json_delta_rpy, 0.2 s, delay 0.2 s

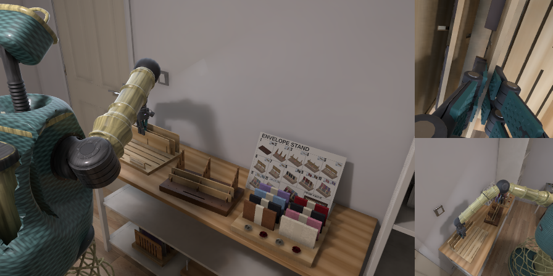R 892 109 909, -1 1 -100, -95 30 1, 6. Base. Camera -594 -806 1744, 84 28 -45, 33 -94 3

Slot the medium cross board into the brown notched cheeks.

{"arm": {"position": {"x": -7.2, "y": -11.9, "z": 30.0}, "grip": 0.00}}
